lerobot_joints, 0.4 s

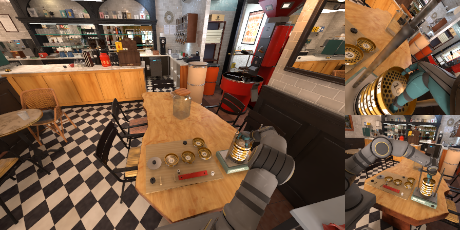R joints 58 43 6 71 36 42 -69, 468 -414 205, 5 -2 -100, 99 -15 5, 51, tips 4 -6 103, 16 78 105, 5 37 62. Torso joints 557. Base. Camera 26 140 788, 81 -16 -56, -20 -98 0
{"j1.pos": 58.0, "j2.pos": 43.5, "j3.pos": 5.9, "j4.pos": 71.1, "j5.pos": 36.1, "j6.pos": 41.6, "j7.pos": -68.9, "grip.pos": 63, "thumb_x.pos": 4.1, "thumb_y.pos": -6.0, "thumb_z.pos": 103.2, "index_x.pos": 15.8, "index_y.pos": 78.2, "index_z.pos": 104.7, "middle_x.pos": 5.2, "middle_y.pos": 36.7, "middle_z.pos": 62.4, "t1.pos": 556.8, "forward.pos": 0.0, "left.pos": 0.0, "turn_left.pos": 0.0}

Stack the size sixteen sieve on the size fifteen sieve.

{"j1.pos": 58.3, "j2.pos": 43.9, "j3.pos": 6.3, "j4.pos": 71.6, "j5.pos": 36.4, "j6.pos": 40.9, "j7.pos": -69.7, "grip.pos": 100, "thumb_x.pos": 2.7, "thumb_y.pos": -26.8, "thumb_z.pos": 92.2, "index_x.pos": 17.0, "index_y.pos": 97.5, "index_z.pos": 99.0, "middle_x.pos": 5.2, "middle_y.pos": 36.9, "middle_z.pos": 63.0, "t1.pos": 556.8, "forward.pos": 0.1, "left.pos": 0.0, "turn_left.pos": 0.0}
